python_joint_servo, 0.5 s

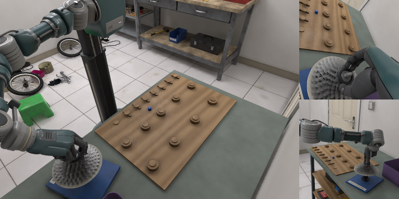R joints 65 86 -69 55 132 -82 -85, 427 -587 148, 3 7 -100, 64 76 8, 38, tips 15 21 124, 24 73 125, 6 74 125, -10 41 59, -22 41 54. Torso joints 712. Base. Camera 815 -719 653, -42 61 -67, 84 55 -4
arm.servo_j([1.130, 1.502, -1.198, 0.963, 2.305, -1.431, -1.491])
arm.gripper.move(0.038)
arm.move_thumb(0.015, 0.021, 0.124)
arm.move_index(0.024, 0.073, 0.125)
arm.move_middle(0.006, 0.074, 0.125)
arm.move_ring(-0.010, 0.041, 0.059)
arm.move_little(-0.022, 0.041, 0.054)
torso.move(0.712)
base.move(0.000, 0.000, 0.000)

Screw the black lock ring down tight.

arm.servo_j([1.083, 1.598, -1.218, 1.118, 2.326, -1.218, -1.273])
arm.gripper.move(0.020)
arm.move_thumb(0.016, 0.033, 0.122)
arm.move_index(0.023, 0.066, 0.124)
arm.move_middle(0.006, 0.068, 0.124)
arm.move_ring(-0.010, 0.041, 0.060)
arm.move_little(-0.021, 0.040, 0.054)
